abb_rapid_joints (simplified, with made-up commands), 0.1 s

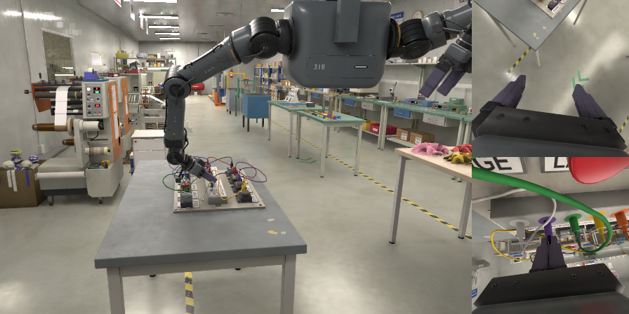R joints -37 63 -85 62 11 51 -28, -292 -418 917, -21 76 -62, -96 -27 0, 6. L joints 129 52 -116 127 -69 50 -156, 307 181 1352, -41 -29 -87, -57 82 0, 94. Torso joints 658. Base. Camera 1237 -397 1408, -97 5 -24, 5 100 1
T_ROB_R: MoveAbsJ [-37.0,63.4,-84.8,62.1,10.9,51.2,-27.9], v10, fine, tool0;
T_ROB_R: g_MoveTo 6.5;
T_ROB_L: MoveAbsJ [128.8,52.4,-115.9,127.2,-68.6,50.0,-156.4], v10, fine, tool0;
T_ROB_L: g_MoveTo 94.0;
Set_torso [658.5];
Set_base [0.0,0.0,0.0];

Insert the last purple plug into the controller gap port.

T_ROB_R: MoveAbsJ [-35.3,61.9,-85.3,59.2,9.8,53.5,-28.3], v150, fine, tool0;
T_ROB_R: g_MoveTo 0.1;
T_ROB_L: MoveAbsJ [128.9,52.4,-116.0,127.0,-68.8,50.0,-156.6], v10, fine, tool0;
Set_base [0.2,0.1,0.0];
